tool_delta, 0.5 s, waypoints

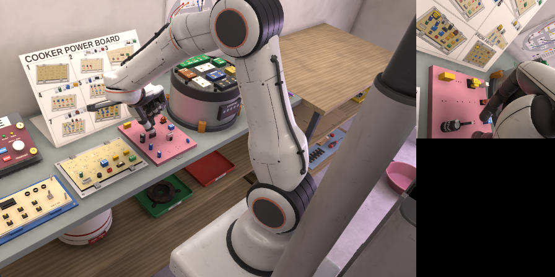R -87 715 898, 38 92 8, -9 -5 99, 7, tips 21 46 176, 22 86 178, 9 62 106, -14 57 94, -30 55 85. Base. Camera 780, 9 64 77, 99 -15 0

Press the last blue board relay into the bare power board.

R442561534474505438501t500500500i500500501m500500500r500500500l500500500 B500500500
